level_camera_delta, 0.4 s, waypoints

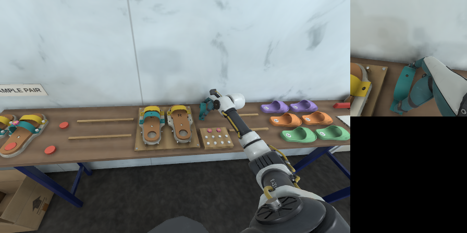R 189 571 634, -50 86 6, 12 0 99, 96, tips 15 -11 123, 24 100 126, 6 106 125, -10 40 66, -22 39 60. Base. Head -30 40. Camera 583, 3 71 71, 100 -4 0

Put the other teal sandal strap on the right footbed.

R497495500496501467500t500499500i500504499m500500500r500500500l500500500 B500500500 E501500
